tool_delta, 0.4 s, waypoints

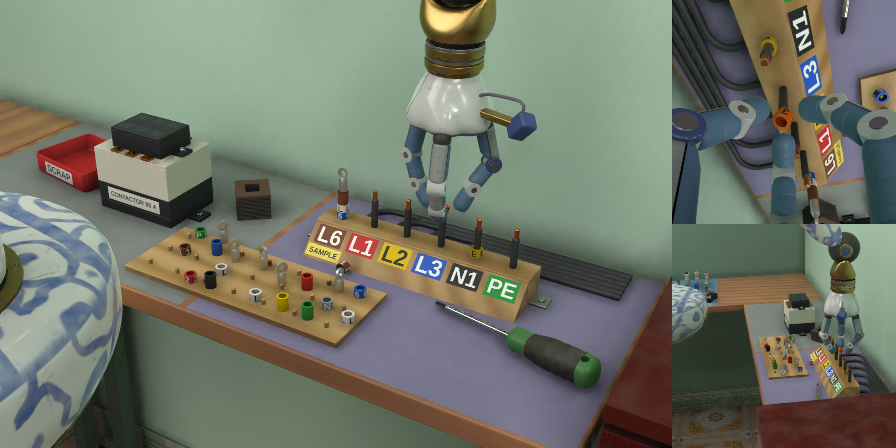R 119 438 849, 0 100 0, -97 0 -23, 24, tips 0 -20 146, 18 10 146, -18 10 146. Base. Camera 1243, 0 48 88, 100 -1 0

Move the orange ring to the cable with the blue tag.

R500500502500500501499t500501500i499499500m501500500 B500500500
